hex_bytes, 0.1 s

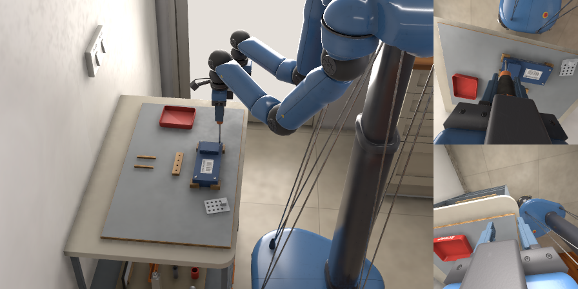R 91 1367 1844, 0 100 0, 99 0 -10, 50. L 15 1280 1574, 0 100 0, -8 0 -100, 33. Base. Camera 1468, 0 67 74, 100 0 0

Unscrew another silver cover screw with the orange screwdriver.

800800800800800800773800800800802801555FFF800800800
